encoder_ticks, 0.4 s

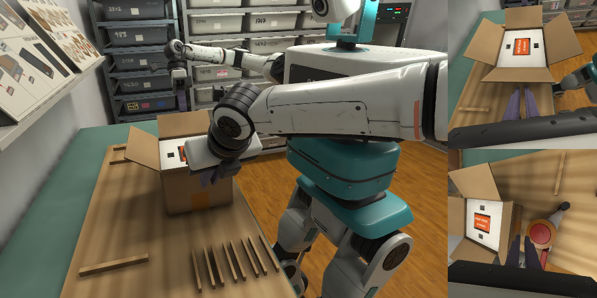R joints 40 90 -28 104 -61 90 -154, 377 -378 165, 7 46 -88, -13 -87 -47, 12. L joints 118 41 -116 110 -49 44 -38, 428 20 170, 1 -61 -79, -100 -2 0, 12. Torso joints 353. Base. Camera 572 482 488, -33 -83 -45, -92 38 -3
2502,3072,1730,3232,1349,3071,293,12,3393,2512,728,3301,1485,2554,1616,12,353,0,0,2048

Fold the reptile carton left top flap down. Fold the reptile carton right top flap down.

2542,3026,1763,3235,1330,3130,352,12,3416,2490,744,3296,1497,2562,1650,12,353,0,0,2048
